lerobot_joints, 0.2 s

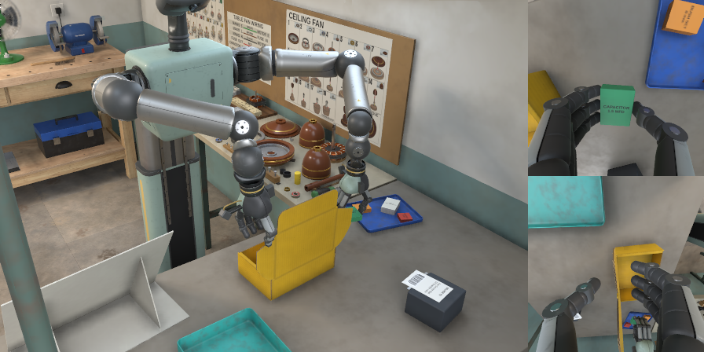R joints 109 20 -115 77 -69 29 -32, 619 -101 1050, -3 17 -98, -100 0 3, 44, tips 0 -32 145, 23 30 146, 0 30 147, -23 30 146. L joints 95 52 -114 96 -70 1 25, 528 332 904, 0 0 -100, 33 94 0, 40, tips 0 30 145, 23 -28 147, 0 -28 147, -23 -28 147. Torso joints 788. Base. Camera 1515 -747 1834, -70 52 -48, 59 80 0
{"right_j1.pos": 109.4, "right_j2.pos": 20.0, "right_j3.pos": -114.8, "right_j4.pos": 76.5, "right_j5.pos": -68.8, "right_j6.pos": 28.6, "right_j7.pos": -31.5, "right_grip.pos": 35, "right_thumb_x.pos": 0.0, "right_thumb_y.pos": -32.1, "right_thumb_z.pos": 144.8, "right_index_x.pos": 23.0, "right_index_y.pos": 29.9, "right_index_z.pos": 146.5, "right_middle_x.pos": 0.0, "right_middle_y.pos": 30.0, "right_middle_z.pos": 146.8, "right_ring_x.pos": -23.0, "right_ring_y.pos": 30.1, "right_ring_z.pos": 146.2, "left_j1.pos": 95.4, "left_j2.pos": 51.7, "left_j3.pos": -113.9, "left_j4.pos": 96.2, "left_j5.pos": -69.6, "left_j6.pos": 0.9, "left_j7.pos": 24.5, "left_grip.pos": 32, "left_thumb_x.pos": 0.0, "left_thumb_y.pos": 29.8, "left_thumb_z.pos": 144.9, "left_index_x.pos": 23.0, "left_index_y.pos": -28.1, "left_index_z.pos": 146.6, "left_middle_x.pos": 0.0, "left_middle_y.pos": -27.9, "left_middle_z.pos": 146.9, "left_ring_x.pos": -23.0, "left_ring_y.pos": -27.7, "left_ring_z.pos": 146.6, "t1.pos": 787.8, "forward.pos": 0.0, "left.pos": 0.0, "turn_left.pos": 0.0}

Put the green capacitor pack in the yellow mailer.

{"right_j1.pos": 109.3, "right_j2.pos": 20.1, "right_j3.pos": -114.8, "right_j4.pos": 76.6, "right_j5.pos": -68.8, "right_j6.pos": 28.6, "right_j7.pos": -31.5, "right_grip.pos": 35, "right_thumb_x.pos": 0.0, "right_thumb_y.pos": -31.6, "right_thumb_z.pos": 144.8, "right_index_x.pos": 23.0, "right_index_y.pos": 30.1, "right_index_z.pos": 146.3, "right_middle_x.pos": 0.0, "right_middle_y.pos": 30.2, "right_middle_z.pos": 147.0, "right_ring_x.pos": -23.0, "right_ring_y.pos": 30.2, "right_ring_z.pos": 146.0, "left_j1.pos": 94.1, "left_j2.pos": 44.9, "left_j3.pos": -111.4, "left_j4.pos": 97.6, "left_j5.pos": -71.0, "left_j6.pos": 0.4, "left_j7.pos": 36.7, "left_grip.pos": 20, "left_thumb_x.pos": 0.0, "left_thumb_y.pos": 14.4, "left_thumb_z.pos": 140.6, "left_index_x.pos": 23.0, "left_index_y.pos": -19.3, "left_index_z.pos": 144.6, "left_middle_x.pos": 0.0, "left_middle_y.pos": -19.1, "left_middle_z.pos": 145.0, "left_ring_x.pos": -23.0, "left_ring_y.pos": -18.8, "left_ring_z.pos": 144.6, "t1.pos": 787.8, "forward.pos": 0.0, "left.pos": 0.0, "turn_left.pos": 0.0}
